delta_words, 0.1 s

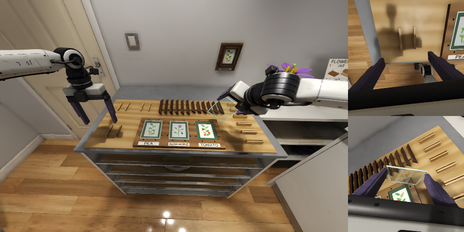R 258 330 429, 2 72 69, 80 41 -45, 99. L -335 377 374, 1 99 -10, 100 0 6, 115. Base. Head 3 43. Camera 501, 0 68 73, 100 0 0

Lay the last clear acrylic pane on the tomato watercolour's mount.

R left 11 down 3 near 9 cw 14 tipleft 14 close 9 L right 0 B500500500
